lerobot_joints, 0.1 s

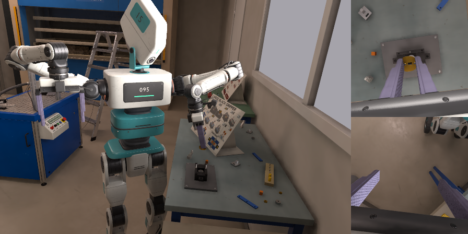R joints 17 118 11 121 -52 99 -148, 284 -370 325, 0 0 -100, 0 100 0, 128. L joints 121 41 -114 125 -83 87 138, 385 213 180, 13 23 -96, 87 -49 0, 25. Torso joints 406. Base. Camera 1264 -372 678, -85 42 -33, 42 90 6
{"right_j1.pos": 16.8, "right_j2.pos": 117.6, "right_j3.pos": 10.6, "right_j4.pos": 121.0, "right_j5.pos": -52.1, "right_j6.pos": 98.5, "right_j7.pos": -147.7, "right_grip.pos": 100, "left_j1.pos": 120.6, "left_j2.pos": 41.5, "left_j3.pos": -113.7, "left_j4.pos": 124.7, "left_j5.pos": -82.8, "left_j6.pos": 87.2, "left_j7.pos": 138.1, "left_grip.pos": 20, "t1.pos": 405.7, "forward.pos": 0.0, "left.pos": 0.0, "turn_left.pos": 0.0}

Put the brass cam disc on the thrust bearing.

{"right_j1.pos": 16.8, "right_j2.pos": 117.5, "right_j3.pos": 10.5, "right_j4.pos": 121.1, "right_j5.pos": -52.2, "right_j6.pos": 98.5, "right_j7.pos": -147.6, "right_grip.pos": 100, "left_j1.pos": 115.7, "left_j2.pos": 39.7, "left_j3.pos": -117.5, "left_j4.pos": 125.9, "left_j5.pos": -90.2, "left_j6.pos": 83.4, "left_j7.pos": 142.3, "left_grip.pos": 0, "t1.pos": 406.2, "forward.pos": 0.0, "left.pos": 0.0, "turn_left.pos": 0.0}
